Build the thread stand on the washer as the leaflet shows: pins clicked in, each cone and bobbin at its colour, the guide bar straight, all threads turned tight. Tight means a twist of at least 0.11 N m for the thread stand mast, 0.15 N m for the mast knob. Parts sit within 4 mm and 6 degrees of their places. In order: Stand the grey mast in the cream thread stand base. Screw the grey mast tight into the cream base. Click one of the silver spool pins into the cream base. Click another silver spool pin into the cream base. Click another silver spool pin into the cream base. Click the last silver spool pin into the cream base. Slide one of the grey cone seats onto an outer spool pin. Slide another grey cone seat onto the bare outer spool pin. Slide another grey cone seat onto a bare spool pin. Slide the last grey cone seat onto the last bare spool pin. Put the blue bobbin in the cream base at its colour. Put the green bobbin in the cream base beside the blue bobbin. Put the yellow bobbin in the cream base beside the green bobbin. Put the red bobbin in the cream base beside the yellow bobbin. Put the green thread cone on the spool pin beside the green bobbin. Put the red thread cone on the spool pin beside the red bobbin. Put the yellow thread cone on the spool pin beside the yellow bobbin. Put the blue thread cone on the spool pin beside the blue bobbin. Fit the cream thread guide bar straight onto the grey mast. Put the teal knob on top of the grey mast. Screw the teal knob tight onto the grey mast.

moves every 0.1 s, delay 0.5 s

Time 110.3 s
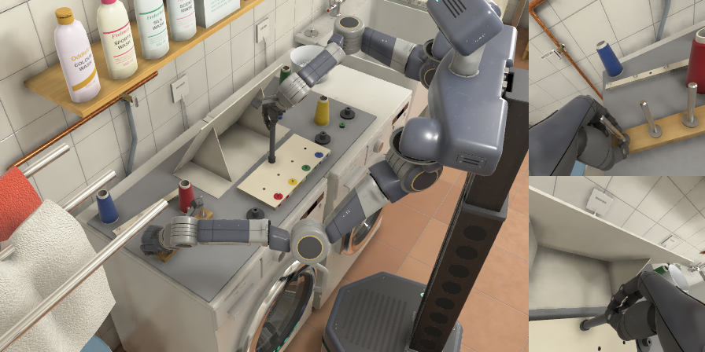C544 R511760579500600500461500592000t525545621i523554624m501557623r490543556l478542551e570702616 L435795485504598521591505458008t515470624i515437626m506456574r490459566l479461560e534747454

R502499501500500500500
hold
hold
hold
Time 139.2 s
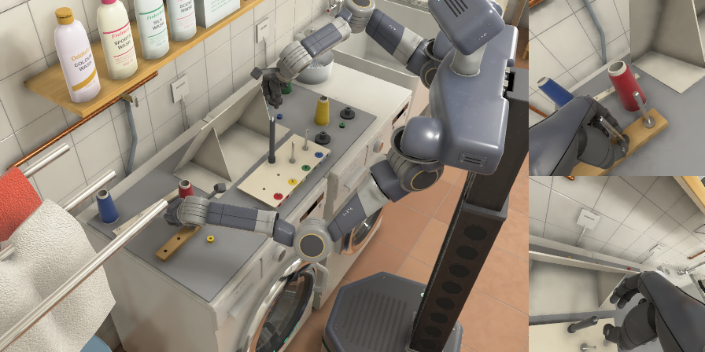C544 R512736579501600500462501592032t515524625i524570626m506571626r490540566l479539560e573683614 L451795508511598518571505429003t515466624i516440625m506457574r490460566l479461559e536752459

Lt500492497i501507497m500500497r500500498l500500498
Lt501489496i501508496r500500497
L502497500m501500497r500500497l501500497
L502488500t501490497i501508497m501500497r500500497
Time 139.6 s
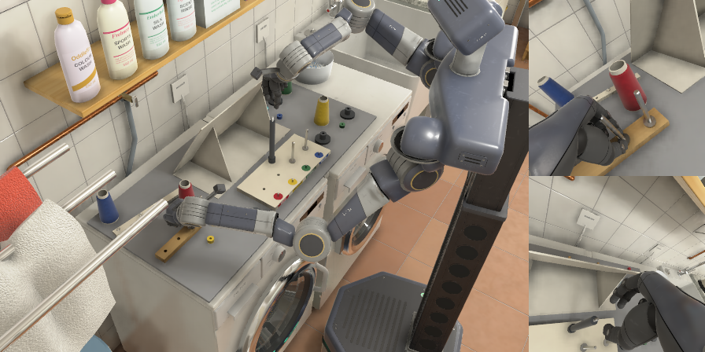C544 R512736579501600500462501592032t515524625i524570626m506571626r490540566l479539560e573683614 L450795508511598518571505429000t515464625i516443626m506457574r490460566l479461559e536752459

L502478501t501494499i501505499m500500497r500500497l501499498e495493495
L506469502t501496499i501503499m500500497r500500497l500500498
L512464503i501504499m500500497r500499498l500500498
L521465506l500499499
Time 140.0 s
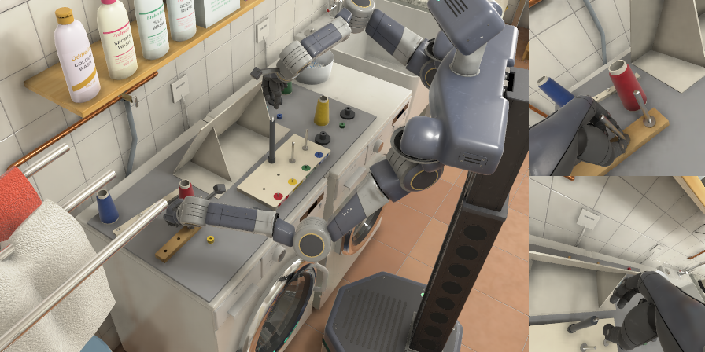C544 R512736579501600500462501592032t515524625i524570626m506571626r490540566l479539560e573683614 L451795508511598518570505429000t515462624i516445625m506457572r490460564l479461558e536752459

L530469510t501494498i501506498m500499498r499499499l500499499
L539476516500501499500t501493498i501507497m500499498r499499498l500499499
L545482521t501492498i501508497m500499498l500499498
L547489526t501491497i501509497m500500498r500499498e515515500
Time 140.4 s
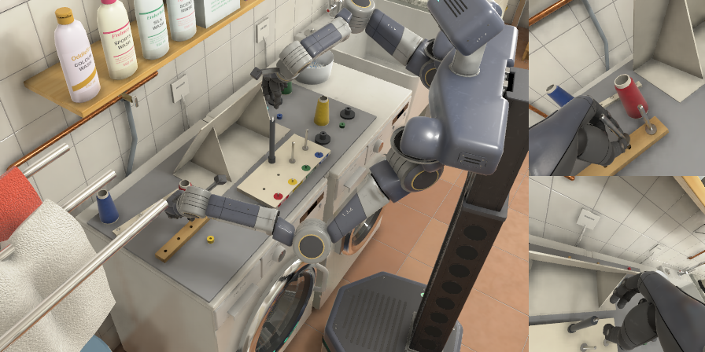C544 R512736579501600500462501592032t515524625i524570626m506571626r490540566l479539560e573683614 L452785509511598518571505429000t515462624i516444625m506456568r491460560l479461555e536751457

L546496531t501490497i501510497m500500498r500499498l500499498e514515503
L543503534e514515509
L541508537r500499499e513514512
L539512539
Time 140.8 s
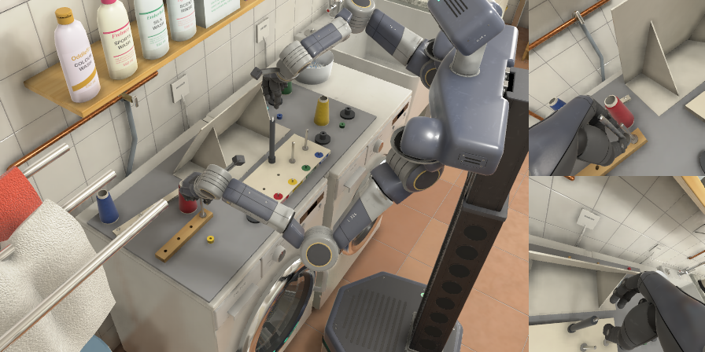C544 R512736579501600500462501592032t515524625i524570626m506571626r490540566l479539560e573683614 L466772514511598518570505429000t516462624i517444625m507455565r490459559l479459553e540754454

L537514539
L536516539
L535517538t501493498i501506498
L534518538t501496499i501503499m500500501l500501501
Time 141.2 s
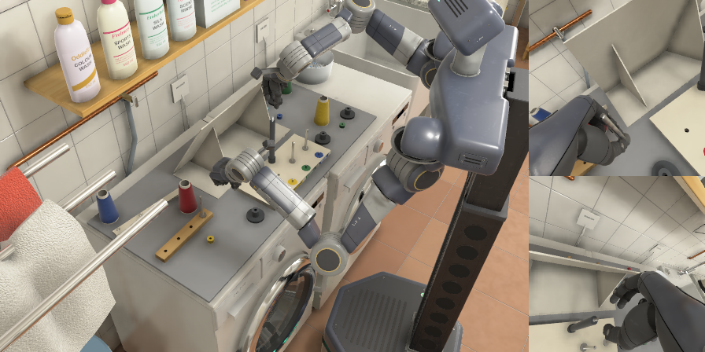C544 R512736579501600500462501592032t515524625i524570626m506571626r490540566l479539560e573683614 L485772528511598518570505429000t515462624i516445625m507455563r490458556l478458551e547762455

L532518536m500500502r500500502l501501502
L525514528e504503510
L518510520m500501502e501501506
L512507513
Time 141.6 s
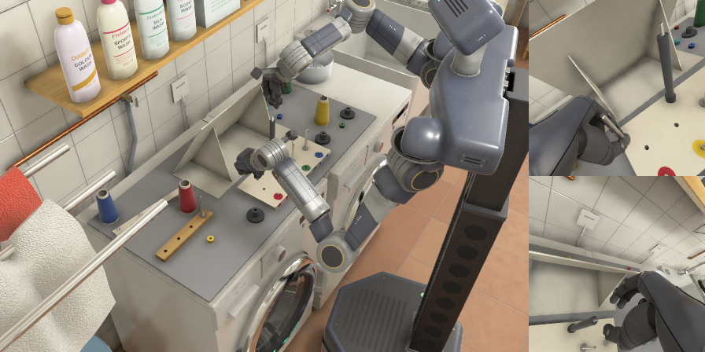C544 R512736579501600500462501592032t515524625i524570626m506571626r490540566l479539560e573683614 L501779545512598518570505429000t515462624i516445625m507455563r490458556l478458551e553768462

L509504508
L506502504r500501501l500500501
L504501503
hold
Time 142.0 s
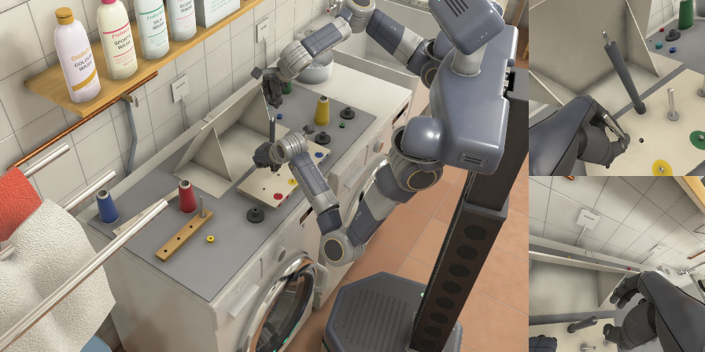C544 R512736580501600500462501592032t515524625i524570626m506571626r490540566l479539560e573683614 L513786559512598518570505429000t516463624i517444625m507455565r490458558l479459553e557771468

hold
hold
hold
hold
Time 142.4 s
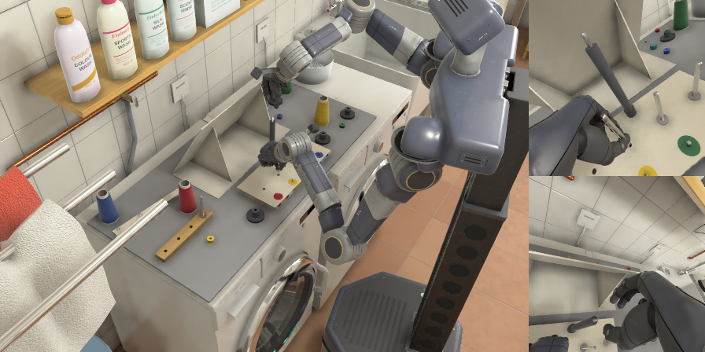C544 R512736580501600500462501592032t515524625i524570626m506571626r490540566l479539560e573683614 L516788563512598518570505429000t516463624i517444625m507456566r490458559l479459553e558771469

hold
hold
L501499499
hold
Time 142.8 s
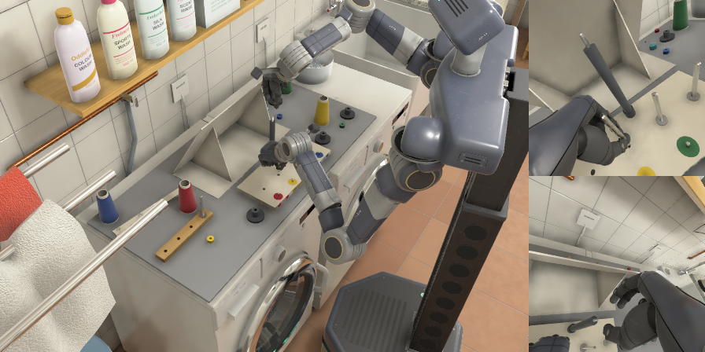C544 R512736580501600500462501592032t515524625i524570626m506571626r490540566l479539560e573683614 L517788563512598518570505429000t516463624i517444625m507456566r490459559l478459554e558772469

hold
L500502498501499500500
L499504497503499501500
L500504498
L501503499
L501503499
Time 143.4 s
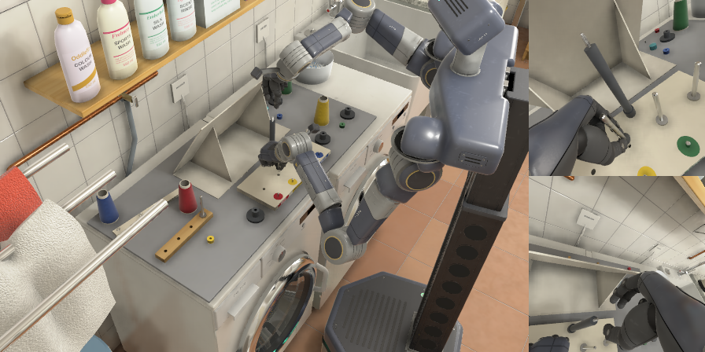C544 R512736580501600500462501592032t515524625i524570626m506571626r490540566l479539560e573683614 L517788563512598518570505429000t516463624i517444625m507456566r490459559l478459554e558772469

L501503500
L501504500
L501505500
L501505499
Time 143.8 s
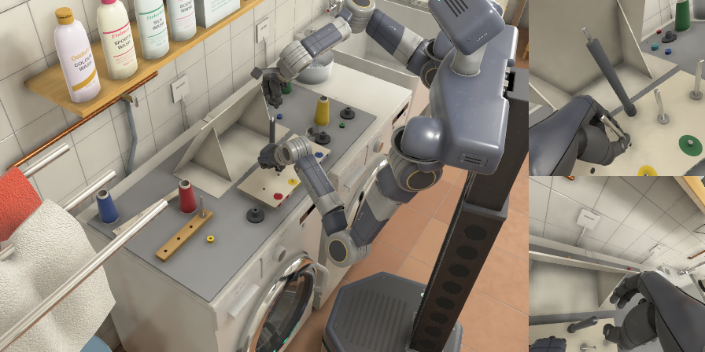C544 R512736580501600500462501592032t515524625i524570626m506571626r490540566l479539560e573683614 L516789562511597521571507430000t516463624i517444625m507456566r490459559l478459554e561773469

L501505499
hold
Lt501495498i500505498
Lt501494498i500507498r500499499l500500499
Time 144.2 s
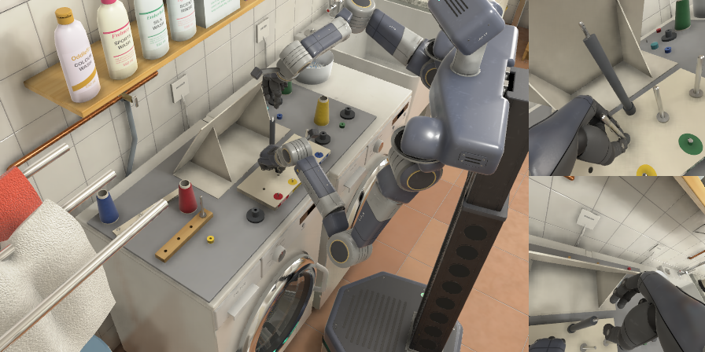C544 R512736580501600500462501592032t515524625i524570626m506571626r490540566l479539560e573683614 L516791562511597521571507430000t516463624i517444625m507456566r490459559l478459554e562773468

Lt501493498i501508497m500499498r500499498
L502502500t501491498i501509497l500499498
L502506500t502490497i502510496m500499498r500499498
L502509500499501499500m500500498
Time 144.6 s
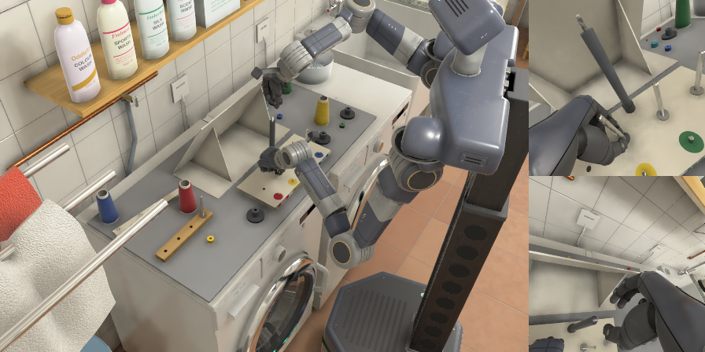C544 R512736579501600500462501592032t515524625i524570626m506571626r490540566l479539560e573683614 L516793562510597521571508430000t516462624i517444625m507456566r490459559l478459554e563774468

L502510500
L502511501l500500499
L503511501
L503508501
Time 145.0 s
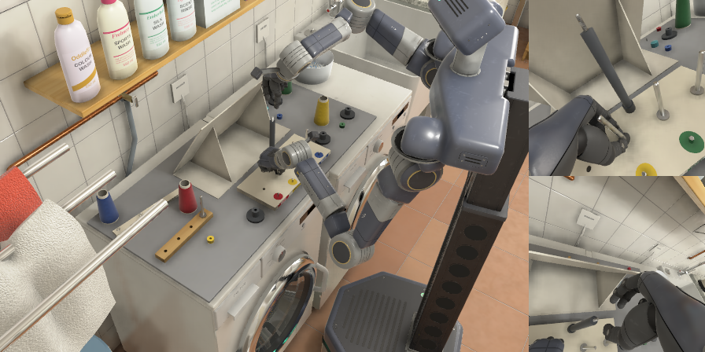C544 R512736580501600500462501592032t515524625i524570626m506571626r490540566l479539560e573683614 L516793562510597521571508430000t516462624i516445625m507455565r490458558l478459552e563774468

L502502500
L502497500
L502496500t499490497
hold
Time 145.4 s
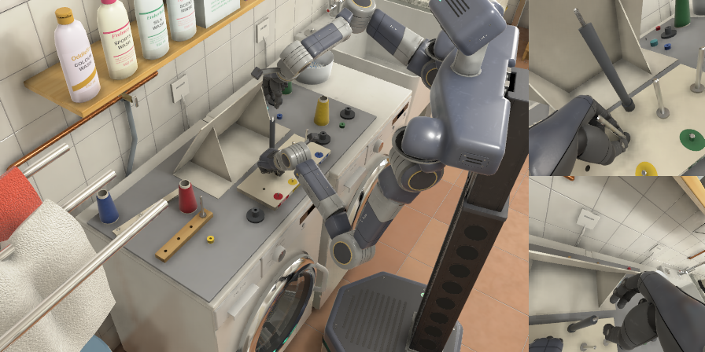C544 R512736579501600500462500592032t515524625i524570626m506571626r490540566l479539560e573683614 L516794562511597521570507429000t517462624i517445625m507455563r490457556l478458551e563774468

Lt500490497
hold
Lt501493497i501508497
L501498500501501500500t500498499i500503499
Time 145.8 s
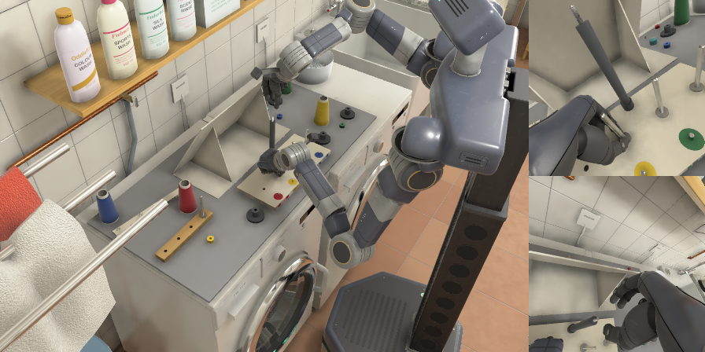C544 R512737580501600500462501592032t515524625i524570626m506571626r490540566l479539560e573683614 L516795562512597520570506429000t517462624i517445625m507455563r490457556l478458551e563774468

L501498500501502501500t500501500i500499500
Lt500502500i500498500
L501499499500501500500t500503500i500497500
Lt500504500i499496500
